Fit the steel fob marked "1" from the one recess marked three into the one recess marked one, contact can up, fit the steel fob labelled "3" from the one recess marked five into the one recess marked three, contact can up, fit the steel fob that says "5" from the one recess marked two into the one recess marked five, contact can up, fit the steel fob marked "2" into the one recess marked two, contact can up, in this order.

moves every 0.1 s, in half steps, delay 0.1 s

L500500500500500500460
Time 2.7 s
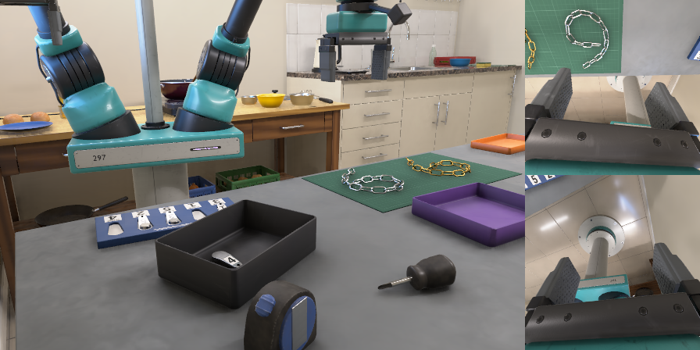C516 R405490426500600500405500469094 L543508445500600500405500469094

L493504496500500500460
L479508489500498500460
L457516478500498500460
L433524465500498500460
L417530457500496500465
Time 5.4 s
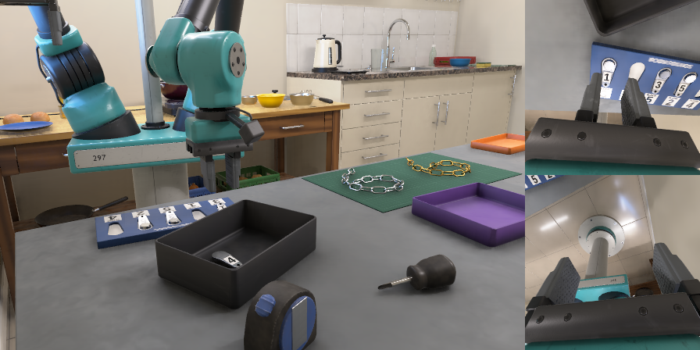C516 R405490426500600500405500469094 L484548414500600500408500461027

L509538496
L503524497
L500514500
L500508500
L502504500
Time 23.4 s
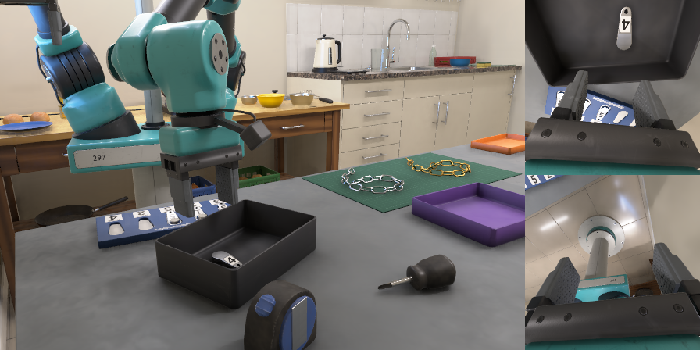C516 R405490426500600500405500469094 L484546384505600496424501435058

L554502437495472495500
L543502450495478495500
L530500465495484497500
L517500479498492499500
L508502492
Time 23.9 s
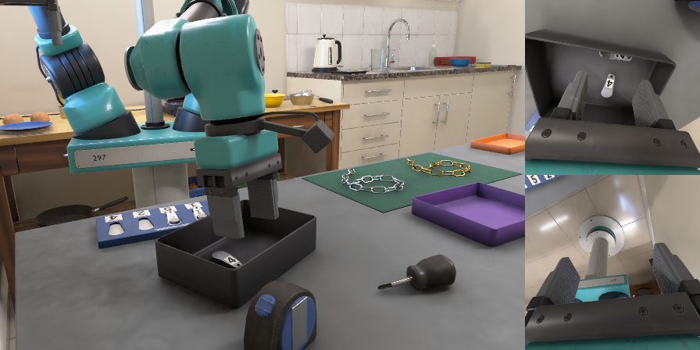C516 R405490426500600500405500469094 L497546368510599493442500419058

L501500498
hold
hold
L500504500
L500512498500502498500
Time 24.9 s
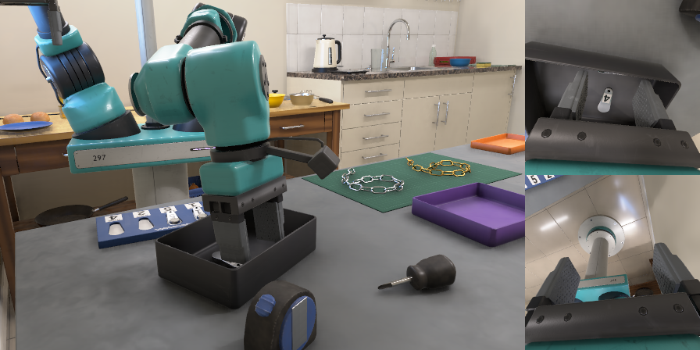C516 R405490426500600500405500469094 L499554367511599492441500419058

L500524500
L500512500
L500510500
hold
hold
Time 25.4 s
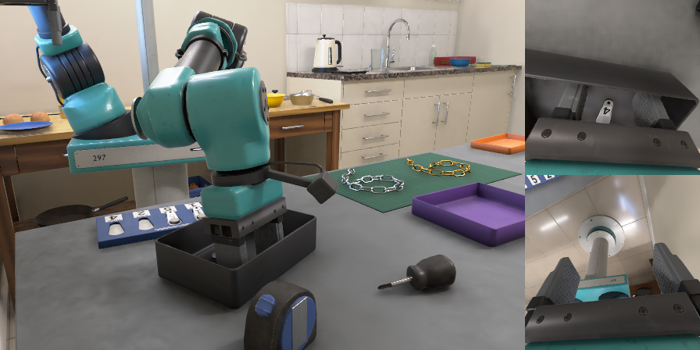C516 R405490426500600500405500469094 L498560367511599492441500419058

L500500498500500500460
L500500498500500500460
L500500500500500500460
L500500500500500500460
L500500500500500500490
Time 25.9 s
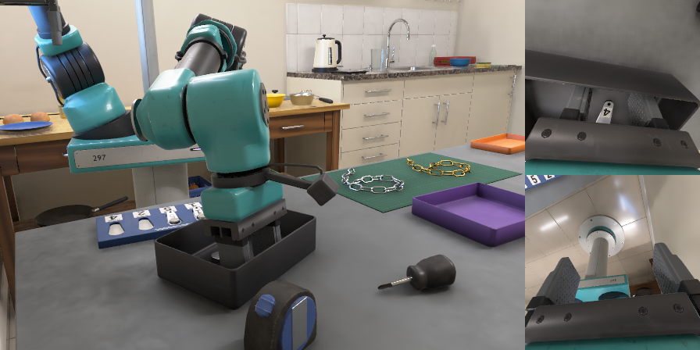C516 R405490426500600500405500469094 L498560367511599492441500419046

L500500500500500500490
L500500500500500500490
hold
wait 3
L500486500
L500468500
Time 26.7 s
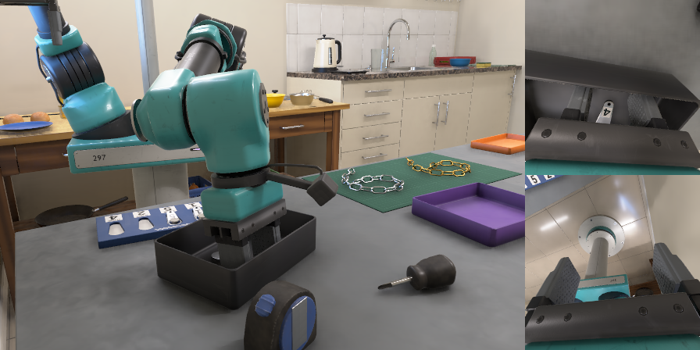C516 R405490426500600500405500469094 L498560367511599492441500419045

L500444502
L495434505500504502500
L483442515502522501500
L470470526507544502500
L461486535507558502500
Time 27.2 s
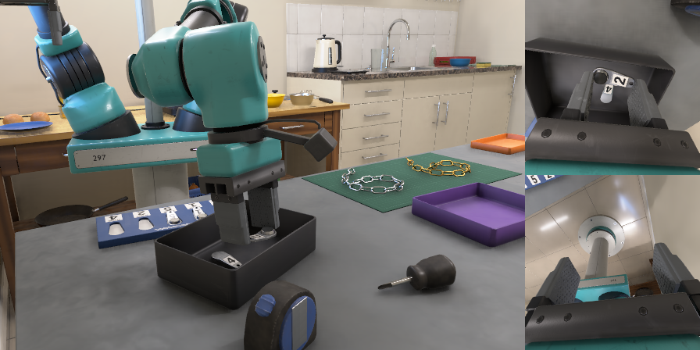C516 R405490426500600500405500469094 L498548368510599492438500421046

L456496540507564504500
L453498543509568504500
L452500545509568504500
L454500545509566504500
L456500544509568504500
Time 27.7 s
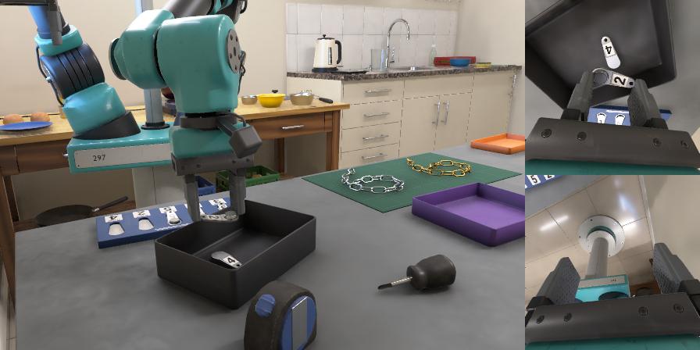C516 R405491426500600500405500469094 L485545379503600496403502474045

L453500543507570502500
L455500542502568501500
L455498542502568500500
L453500543502568500500
L453500543500568500500
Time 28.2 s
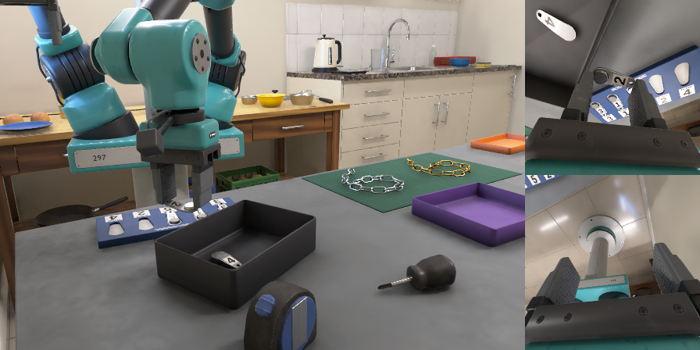C516 R405490426500600500405500469094 L472545391500600500408500539045

L455500542500568500500
L458500539500568500500
L461508535500566500500
L470528528500546500500
L479550522500526500500
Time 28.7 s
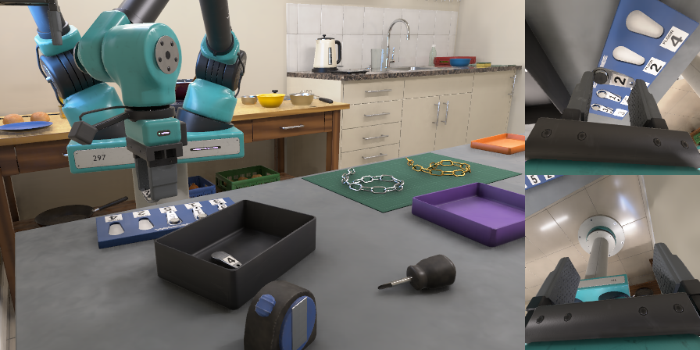C516 R405490426500600500405500469094 L461546402500600500450500586045

L486550512500512500500
L497534503
L500518500
hold
hold
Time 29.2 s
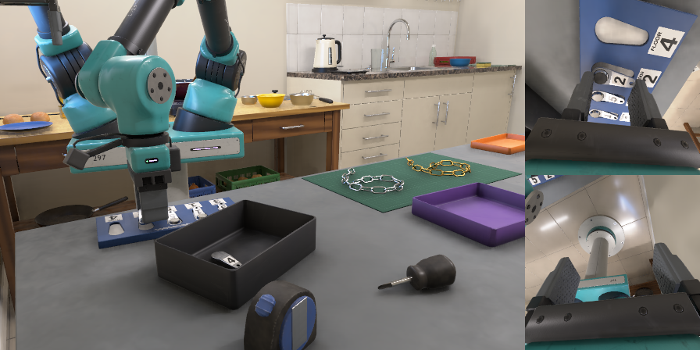C516 R405490426500600500405500469094 L458556405500600500461500592045

hold
L500502500
L500506500500498500500
L500510500
L500510500
L500506500
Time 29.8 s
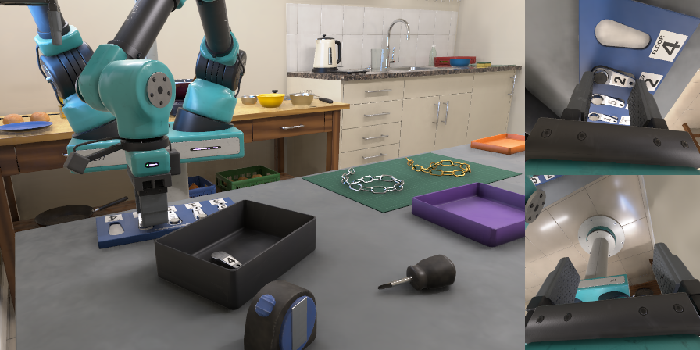C516 R405490426500600500405500469094 L457558405500600500460500592045

L500504502
hold
L500502500
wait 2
L500500500500500500510
L500500500500500500507
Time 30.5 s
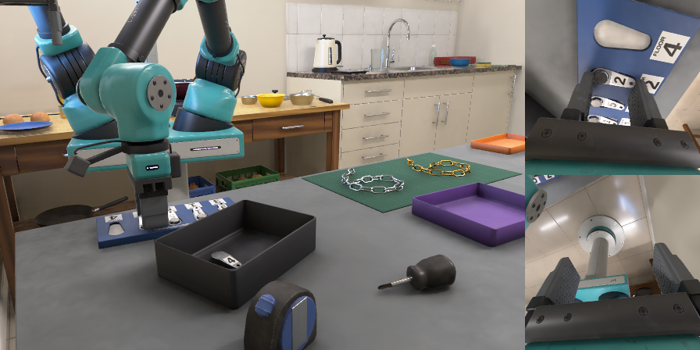C516 R405490426500600500405500469094 L457558405500600500460500592046

hold
hold
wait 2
L500488500
L500472500
L502450501
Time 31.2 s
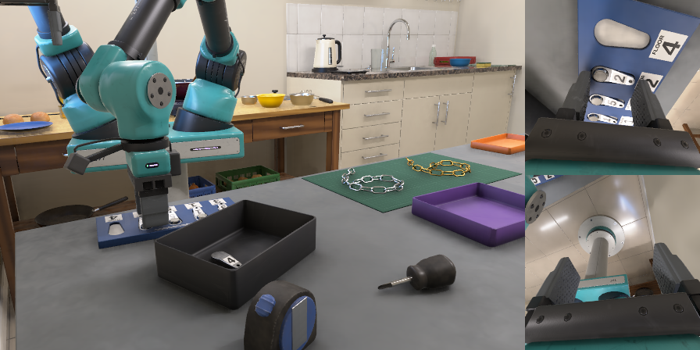C516 R405490426500600500405500469094 L458557405500600500460500592053

L507434502500500500540
L521428511500500500540
L540432521502500500540
L559436528502500500532
L570444534
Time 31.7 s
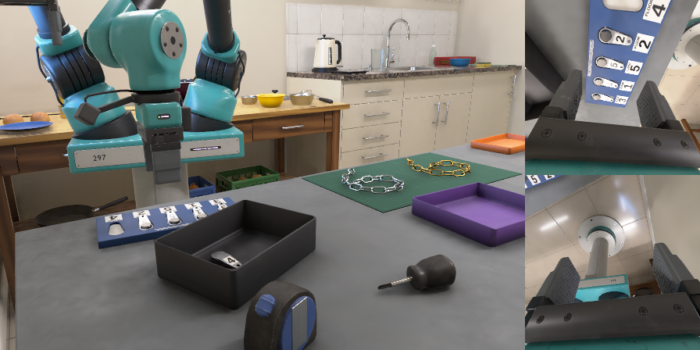C516 R405491426500600500405500469094 L464539409500600500460500592075

L578446538
L576448539500500500500
L569450534
L563456529
L547468521
